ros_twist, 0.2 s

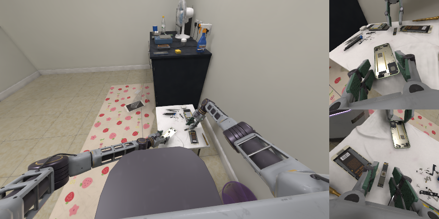R 645 -286 45, -17 53 -83, 95 31 0, 39. L 575 -56 33, 55 -67 -50, -77 -63 -1, 66. Camera 91 -25 794, 72 -6 -69, -10 -100 -2

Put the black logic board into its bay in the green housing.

right_twist: {linear: {x: 0.007, y: -0.006, z: -0.007}, angular: {x: 0.00, y: 0.00, z: 0.00}}
right_gripper: {position: 0.023}
left_twist: {linear: {x: 0.000, y: 0.000, z: 0.000}, angular: {x: 0.00, y: 0.00, z: 0.00}}
left_gripper: {position: 0.060}
